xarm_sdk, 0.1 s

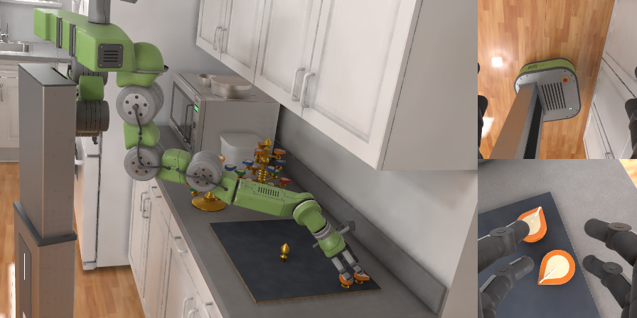R 618 -600 75, 59 -39 -71, -56 -83 -1, 46, tips 18 -31 147, 18 31 147, -18 31 147, -18 -31 147. L 164 532 128, 0 0 -100, 98 -21 0, 126, tips 18 74 147, 18 -74 147, -18 -74 147, -18 74 147. Base. Camera -548 -1490 893, 57 74 -35, 81 -57 13
right.set_servo_cartesian([618.4, -599.9, 75.0, -179.4, -44.9, -34.3])
right.set_gripper_position(309)
right.move_thumb(18.4, -30.9, 146.6)
right.move_index(18.4, 31.0, 146.7)
right.move_middle(-18.4, 31.3, 146.6)
right.move_ring(-18.4, -30.9, 146.7)
left.set_servo_cartesian([163.6, 531.7, 127.6, -180.0, 0.0, 78.1])
left.set_gripper_position(850)
left.move_thumb(18.4, 74.0, 146.6)
left.move_index(18.4, -74.1, 146.5)
left.move_middle(-18.4, -74.1, 146.5)
left.move_ring(-18.4, 74.1, 146.5)
base.move(0.0, 0.0, 0.0)

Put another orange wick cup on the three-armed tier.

right.set_servo_cartesian([619.4, -600.1, 68.2, -179.4, -44.9, -34.3])
right.move_middle(-18.4, 31.4, 146.6)
right.move_ring(-18.4, -31.3, 146.6)
left.set_servo_cartesian([163.6, 531.7, 127.6, -180.0, 0.1, 78.1])
base.move(0.0, 0.1, 0.0)
